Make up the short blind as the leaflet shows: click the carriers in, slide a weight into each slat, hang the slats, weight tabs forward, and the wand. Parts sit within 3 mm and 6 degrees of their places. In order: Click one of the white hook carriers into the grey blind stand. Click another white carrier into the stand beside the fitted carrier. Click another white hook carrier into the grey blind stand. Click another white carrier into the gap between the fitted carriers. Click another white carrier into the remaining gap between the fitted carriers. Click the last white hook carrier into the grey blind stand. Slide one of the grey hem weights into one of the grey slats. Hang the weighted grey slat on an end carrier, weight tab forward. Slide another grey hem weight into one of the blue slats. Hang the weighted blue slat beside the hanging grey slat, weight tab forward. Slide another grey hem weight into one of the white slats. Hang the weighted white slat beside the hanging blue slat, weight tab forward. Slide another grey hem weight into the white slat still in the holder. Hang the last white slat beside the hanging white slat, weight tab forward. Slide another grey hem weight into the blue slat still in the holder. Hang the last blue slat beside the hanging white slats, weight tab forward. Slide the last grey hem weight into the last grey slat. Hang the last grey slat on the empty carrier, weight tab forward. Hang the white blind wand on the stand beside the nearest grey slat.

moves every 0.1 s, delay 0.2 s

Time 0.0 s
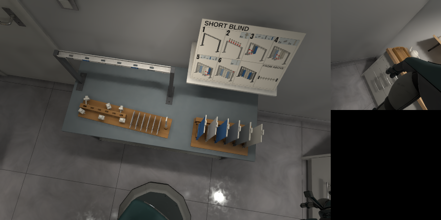C575 R641717224500600500595500532096t515488623i521606624m504606625e543711186

hold
Rm500498500
Ri498500500m500481499
Ri496500500m500456485
Ri495500500m501445462
Rm502459456
Ri498500500m502482469
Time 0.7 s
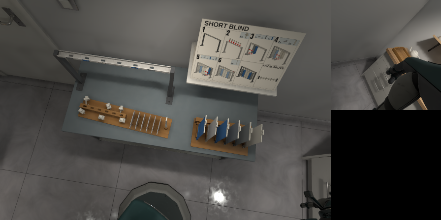C575 R641717224500600500595500532080t515488623i518606624m504561609e543711186

Rm501496487
Rm500499494
Rt500501500i499500500m500500495
R496501505501500501500t500503501i500497501
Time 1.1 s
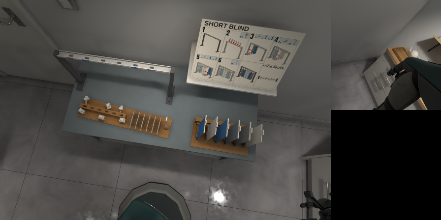C575 R641717224500600500595500532072t515488623i516605624m506544578e543711186

R491503514502501503500t500509503i500490503m500499497
R483504526503501506500t500505502i500498501m500500499
R476507536504502508500t500501500i500499500
R470509542504503510500t500502500i500498500
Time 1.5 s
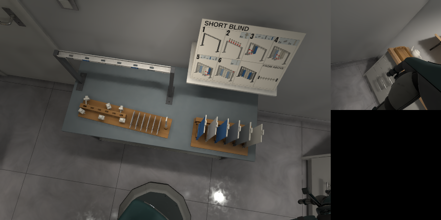C575 R637718230495600503595504531062t515494625i515599626m506543574e541710188

R465508544504503510500t500515503i500486503m500500498
R461509545504504511500t500503500i500500499m500500501
R458509544503504511500t500500499i500504498
R456510543502504511500t500496499i500505499m500500501
